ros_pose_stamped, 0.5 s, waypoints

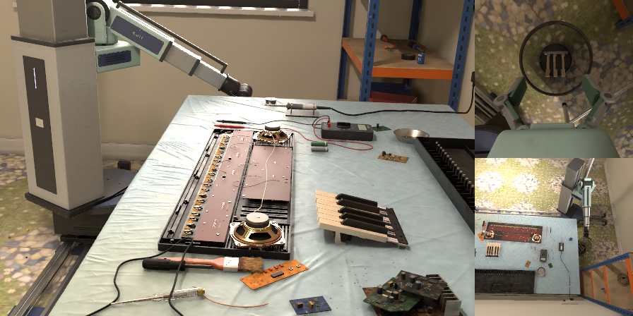R 504 -469 442, 35 -2 -94, -7 -100 0, 96. Base. Camera -1485 -1843 1228, 76 56 -34, 60 -80 2
pose: {position: {x: 0.5036, y: -0.4691, z: 0.4417}, orientation: {x: 0.983, y: -0.036, z: 0.178, w: 0.005}}
gripper: {position: 0.0956}
base: {forward: 0.0000, left: 0.0000, turn_left: 0.000}

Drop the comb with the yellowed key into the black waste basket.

finished: true
